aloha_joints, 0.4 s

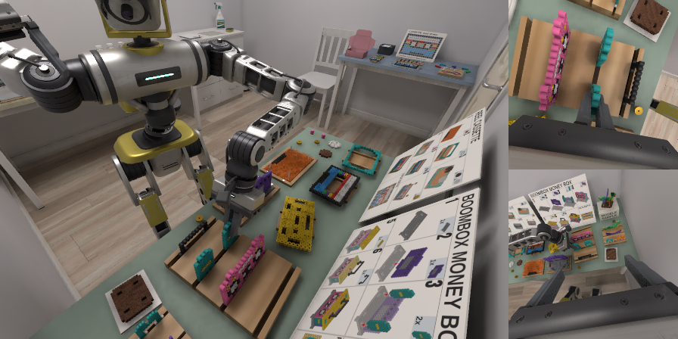R joints 59 144 -7 137 -27 61 9, 248 -255 1196, 64 23 -73, 26 -96 -8, 110. L joints 79 19 -87 91 -100 71 -1, 457 -28 859, 9 -30 -95, -96 -29 1, 9. Torso joints 367. Base. Camera 749 -209 1325, -59 50 -64, 63 77 3
[1.373, 0.335, -1.523, 1.596, -1.748, 1.245, -0.017, 0.08, 1.024, 2.511, -0.122, 2.395, -0.466, 1.064, 0.158, 1.00, 0.367, 0.000, 0.000, 0.000]

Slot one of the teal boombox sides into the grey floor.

[1.503, 0.367, -1.432, 1.669, -1.642, 1.377, 0.076, 0.00, 1.024, 2.511, -0.121, 2.395, -0.465, 1.064, 0.158, 1.00, 0.367, 0.000, 0.000, 0.000]
